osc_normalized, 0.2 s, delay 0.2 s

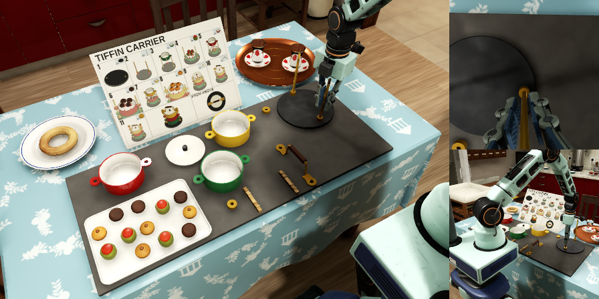R 533 -132 102, 0 -1 -100, -96 -30 0, 17. Base. Camera -50 495 829, 58 -28 -76, -46 -89 -2

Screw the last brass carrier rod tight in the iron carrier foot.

[0.002, 0.000, -0.003, -0.004, 0.001, 0.657, 0.75, 0.000, 0.000, 0.000]
